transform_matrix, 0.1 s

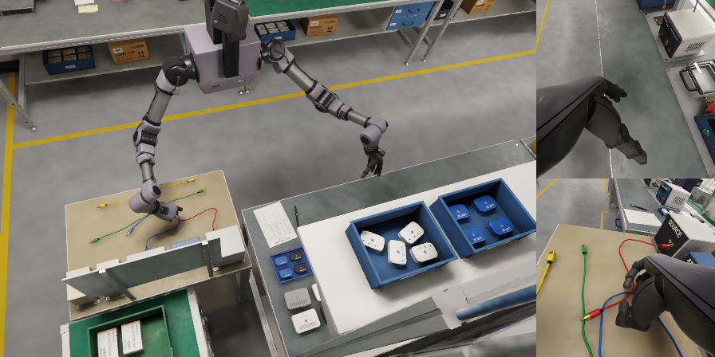R 425 -413 62, -33 3 -94, 51 85 -15, 12, tips 15 27 108, 23 65 109, 5 43 74, -11 40 66, -27 37 60. L 644 511 225, 43 -35 -83, 9 -90 43, 96, tips 15 12 123, 26 -106 124, 5 -106 125, -16 -106 122, -40 -102 103. Base. Camera 1203 -380 1561, -45 27 -85, 38 92 9
right matrix: -0.797 0.506 -0.330 0.425 0.525 0.850 0.035 -0.413 0.298 -0.146 -0.943 0.062; gripper: 0.012; thumb: 0.015 0.027 0.108; index: 0.023 0.065 0.109; middle: 0.005 0.043 0.074; ring: -0.011 0.040 0.066; little: -0.027 0.037 0.060
left matrix: 0.898 0.093 0.430 0.644 0.260 -0.900 -0.349 0.511 0.355 0.425 -0.833 0.225; gripper: 0.096; thumb: 0.015 0.012 0.123; index: 0.026 -0.106 0.124; middle: 0.005 -0.106 0.125; ring: -0.016 -0.106 0.122; little: -0.040 -0.102 0.103
base: 0.000 0.000 0.000

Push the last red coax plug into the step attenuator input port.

right matrix: -0.883 0.350 -0.313 0.412 0.371 0.928 -0.010 -0.416 0.287 -0.125 -0.950 0.043; index: 0.022 0.066 0.110
left matrix: 0.898 0.092 0.430 0.644 0.260 -0.900 -0.349 0.511 0.355 0.425 -0.833 0.225; index: 0.026 -0.105 0.124
